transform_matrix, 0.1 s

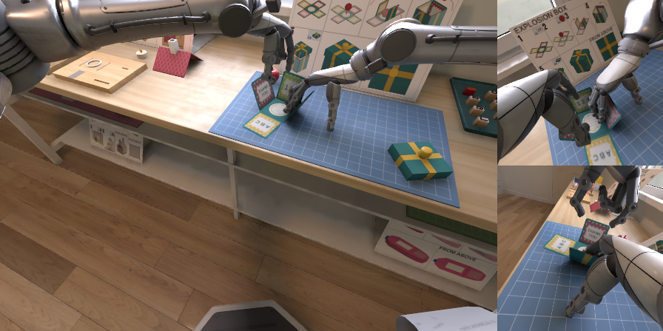R 581 -205 23, -23 25 -94, 70 71 1, 104, tips 9 -10 133, 25 111 135, 6 113 135, -11 113 131. L 638 -135 112, -17 -20 -96, -77 64 0, 36, tips 13 -15 126, 16 -88 128, 7 -47 80, -11 -43 71. Base. Head -5 51. Camera 131 -9 397, 63 -6 -77, -9 -100 0
right matrix: -0.674 0.701 -0.234 0.581 0.655 0.713 0.249 -0.205 0.341 0.014 -0.940 0.023; gripper: 0.104; thumb: 0.009 -0.010 0.133; index: 0.025 0.111 0.135; middle: 0.006 0.113 0.135; ring: -0.011 0.113 0.131
left matrix: -0.621 -0.765 -0.172 0.638 -0.737 0.644 -0.204 -0.135 0.267 0.000 -0.964 0.112; gripper: 0.036; thumb: 0.013 -0.015 0.126; index: 0.016 -0.088 0.128; middle: 0.007 -0.047 0.080; ring: -0.011 -0.043 0.071
base: 0.000 0.000 0.000
head: -0.093 0.882

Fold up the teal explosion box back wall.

right matrix: -0.669 0.702 -0.245 0.581 0.659 0.712 0.244 -0.205 0.346 0.002 -0.938 0.023; thumb: 0.009 -0.010 0.134; index: 0.025 0.112 0.135; middle: 0.006 0.113 0.136; ring: -0.013 0.110 0.132
left matrix: -0.497 -0.856 -0.139 0.627 -0.823 0.516 -0.236 -0.126 0.274 -0.003 -0.962 0.113; gripper: 0.048; thumb: 0.011 -0.007 0.133; index: 0.016 -0.094 0.134
